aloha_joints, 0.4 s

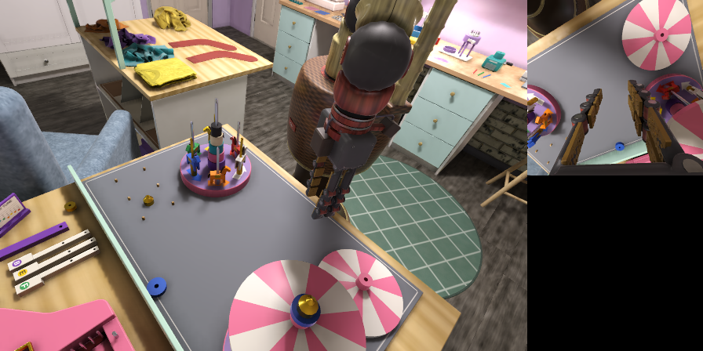R joints -56 16 30 88 -2 45 56, 382 481 215, 0 0 -100, -1 100 0, 44. Torso joints 250. Camera 638 780 618, -29 -66 -70, -95 29 12
[-0.976, 0.277, 0.532, 1.536, -0.032, 0.781, 0.986, 0.33, 0.250]

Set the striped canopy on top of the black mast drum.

[-1.146, 0.395, 0.503, 1.417, -0.022, 0.814, 0.776, 0.33, 0.250]
